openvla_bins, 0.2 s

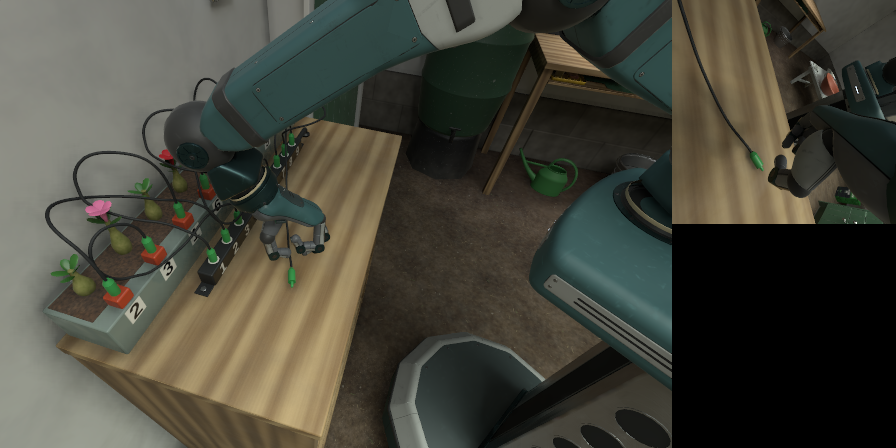R -63 54 535, -8 83 55, 94 -12 32, 6, tips 17 32 106, 18 62 108, 6 43 74. Base. Camera 1335, 6 -69 -72

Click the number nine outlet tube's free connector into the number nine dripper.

125 141 140 133 139 124 16 128 128 128 128 128 128 128 128 128 128 128 128
